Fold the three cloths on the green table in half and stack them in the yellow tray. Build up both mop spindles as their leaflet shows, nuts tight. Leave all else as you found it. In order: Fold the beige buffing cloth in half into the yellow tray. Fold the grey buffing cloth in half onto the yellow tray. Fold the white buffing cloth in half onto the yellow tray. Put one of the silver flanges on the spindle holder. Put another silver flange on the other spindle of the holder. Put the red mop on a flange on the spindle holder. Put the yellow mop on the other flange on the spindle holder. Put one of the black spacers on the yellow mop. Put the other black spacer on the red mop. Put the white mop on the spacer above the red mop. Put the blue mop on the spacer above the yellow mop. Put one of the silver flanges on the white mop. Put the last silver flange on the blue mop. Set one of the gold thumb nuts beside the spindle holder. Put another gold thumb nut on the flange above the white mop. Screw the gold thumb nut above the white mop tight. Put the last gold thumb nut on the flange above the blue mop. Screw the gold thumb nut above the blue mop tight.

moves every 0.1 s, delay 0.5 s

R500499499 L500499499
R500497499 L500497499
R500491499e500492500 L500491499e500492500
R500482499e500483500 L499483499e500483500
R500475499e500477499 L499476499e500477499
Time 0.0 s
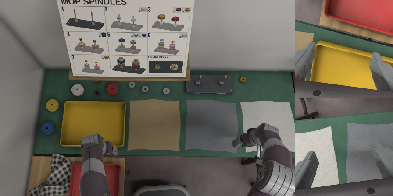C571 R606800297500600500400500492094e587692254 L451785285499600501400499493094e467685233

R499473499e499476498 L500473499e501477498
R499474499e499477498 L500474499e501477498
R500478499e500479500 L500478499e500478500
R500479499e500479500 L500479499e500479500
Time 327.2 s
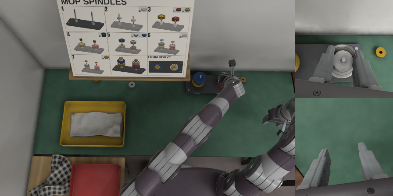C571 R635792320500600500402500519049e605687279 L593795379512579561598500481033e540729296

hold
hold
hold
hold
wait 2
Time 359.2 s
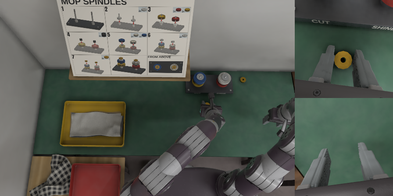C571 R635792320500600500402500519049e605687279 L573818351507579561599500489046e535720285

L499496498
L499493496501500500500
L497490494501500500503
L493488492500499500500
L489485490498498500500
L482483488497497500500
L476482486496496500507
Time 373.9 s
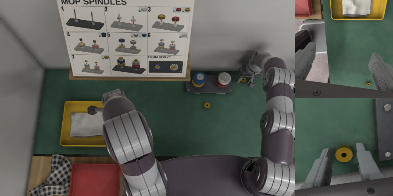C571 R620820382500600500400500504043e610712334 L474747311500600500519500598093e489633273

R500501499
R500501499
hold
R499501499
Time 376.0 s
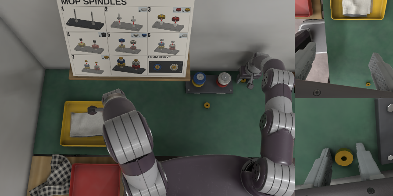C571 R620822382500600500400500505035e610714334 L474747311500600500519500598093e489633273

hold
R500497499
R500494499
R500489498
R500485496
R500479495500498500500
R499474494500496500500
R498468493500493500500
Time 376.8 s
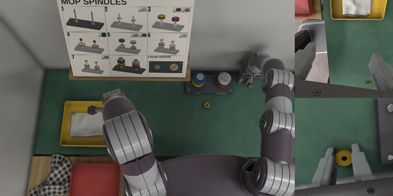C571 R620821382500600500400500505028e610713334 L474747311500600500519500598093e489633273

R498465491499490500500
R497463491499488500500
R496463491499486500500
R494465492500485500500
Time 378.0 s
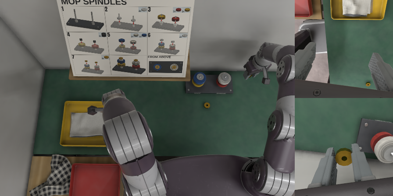C571 R614788375500600500407500463028e606679329 L474747311500600500519500598093e489633273

R478496500500484500500
R476500500500484500500
R476502501500484500500
R477503501500485500500
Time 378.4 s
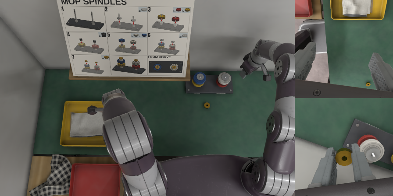C571 R609784375500600500417500444028e603675328 L474747311500600500519500598093e489633273

R481503500500488501500
R487502500500492501500
R492501500500495500500
R496500499
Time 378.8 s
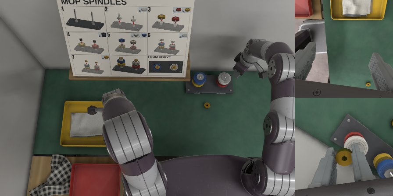C571 R599783375500600500432500426028e598674328 L474747311500600500519500598093e489633273

R499499499
hold
hold
hold
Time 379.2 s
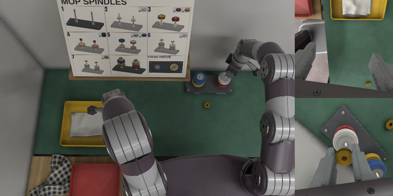C571 R592784376500600500445500417028e593675329 L474747311500600500519500598093e489633273

R500500499
R500501499
R500503499
R500504499
R500505499
R500505499
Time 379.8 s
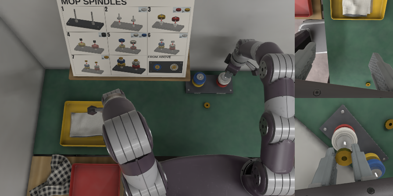C571 R591785376500600500446500416028e592675329 L474747311500600500519500598093e489633273

R500505499
R500505499
R500505499
R500504499
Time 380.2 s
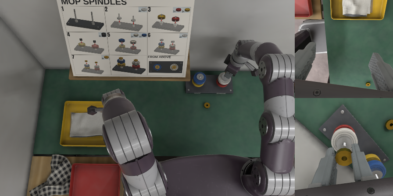C571 R591786376500600500446500416028e592676329 L474747311500600500519500598093e489633273

R500504499
R500504499
hold
R501501499
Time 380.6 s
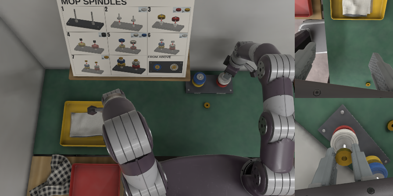C571 R591789376500600500446500416028e592679330 L474747311500600500519500598093e489633273

hold
R500500499
R500500500
hold
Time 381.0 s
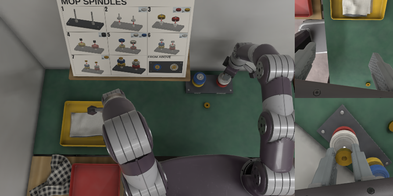C571 R591791376500600500446500416028e592680331 L474747311500600500519500598093e489633273

R500500499
R500500499
R500501499
hold
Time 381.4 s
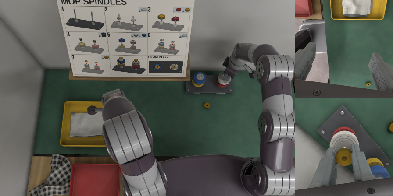C571 R591792376500600500446500416028e592681331 L474747311500600500519500598093e489633273

R500501499
hold
R500500499
R500500499
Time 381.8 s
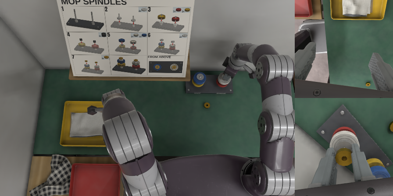C571 R591792376500600500446500416028e592681331 L474747311500600500519500598093e489633273

R500501499
hold
R500500499
R500500499
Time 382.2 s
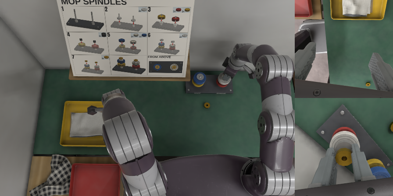C571 R591793376500600500446500416028e592682331 L474747311500600500519500598093e489633273

hold
R501500499
R501501499
hold
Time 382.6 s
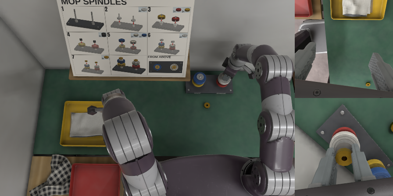C571 R591793376500600500446500416028e592682332 L474747311500600500519500598093e489633273

R500500499
R500500499
hold
hold
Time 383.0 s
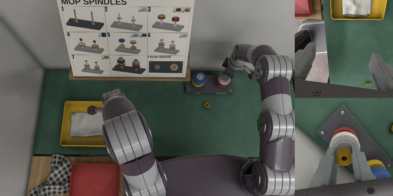C571 R591794376500600500446500416028e592682332 L474747311500600500519500598093e489633273

R500499499
hold
hold
hold
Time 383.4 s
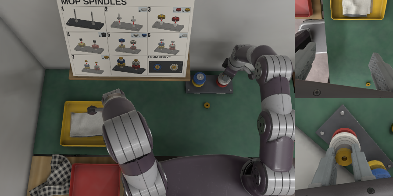C571 R591795376500600500446500416028e592683332 L474747311500600500519500598093e489633273

R500500499
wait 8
R500499499500503500500
R500499499500510500500
R500500499500516500500
R500500499500519500500
R500501499500519500500
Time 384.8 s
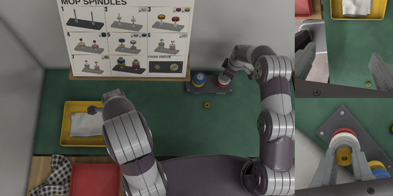C571 R591795376500600500446500416028e592683332 L474747311500600500519500598093e489633273

R500501499500519500500
R500500499501519500500
R500500499501520500500
R500500499500519500500
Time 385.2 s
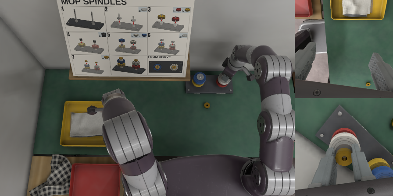C571 R591795376500600500435500424028e592683332 L474747311500600500519500598093e489633273

R500500499500519500500
R500500499500519500500
R500500499500519500500
R500500499501519500500
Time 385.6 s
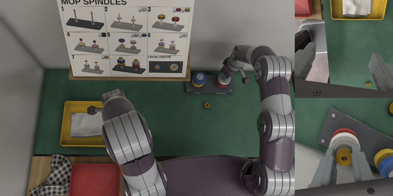C571 R591795376500600500417500445028e592683332 L474747311500600500519500598093e489633273

R500500499501519500500
R500500499500519500500
R500500499500519500500
R500500499500519500500
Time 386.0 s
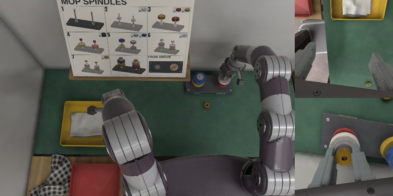C571 R591795376500600500404500473028e592683332 L474747311500600500519500598093e489633273

R500500499500519500500
R500500499500519500500
R499500499500519500500
R499500499500519500500
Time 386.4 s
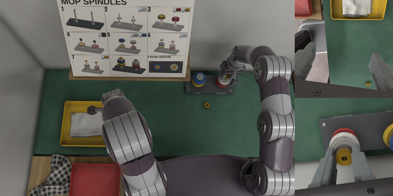C571 R590795376500600500400500501028e592683332 L474747311500600500519500598093e489633273

R500500499500519500500
R500500499500519500500
R500500499500519500500
R500500499500519500500
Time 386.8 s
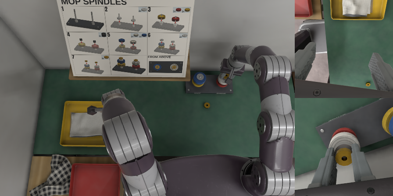C571 R590795376500600500403500525028e592683332 L474747311500600500519500598093e489633273

R500499500500519500500
R500500500501519500500
R500500500501519500500
R500500500500519500500
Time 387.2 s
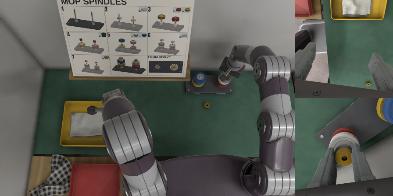C571 R590795376500600500414500551028e592683332 L474747311500600500519500598093e489633273

R500500500500519500500
R500500500500516500500
hold
R500500499
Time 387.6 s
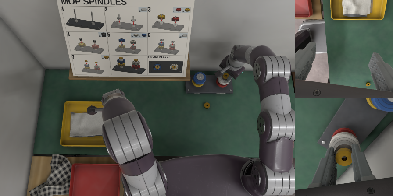C571 R590795376500600500431500573028e592683332 L474747311500600500519500598093e489633273

hold
hold
R500500499500500500511
hold
